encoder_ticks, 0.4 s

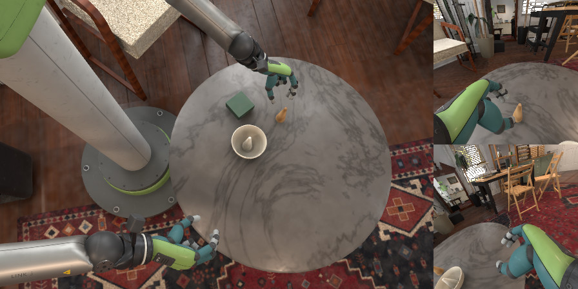R joints -24 33 -16 96 -16 -6 106, 391 -244 234, 39 65 -65, 86 -52 0, 38, tips 15 20 124, 24 73 125, 6 73 125, -10 40 66, -21 39 60. L joints 9 10 -22 49 -20 -8 89, 534 191 95, 30 -48 -83, -84 -54 0, 38, tips 15 -21 124, 24 -73 125, 6 -73 125, -10 -40 66, -22 -40 59. Camera 420 -251 930, -6 28 -96, 98 21 0
1773,2426,1863,3143,1862,1976,3251,38,15,20,124,24,73,125,6,73,125,-10,40,66,-21,39,60,2156,2166,1803,2603,1816,1954,3061,38,15,-21,124,24,-73,125,6,-73,125,-10,-40,66,-22,-40,59

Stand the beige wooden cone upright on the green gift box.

1773,2426,1863,3143,1862,1976,3251,38,15,20,124,24,73,125,6,73,125,-10,40,66,-21,39,60,2230,2061,1980,2408,1684,2061,2993,26,16,-30,123,23,-68,125,6,-68,125,-10,-40,64,-21,-40,58
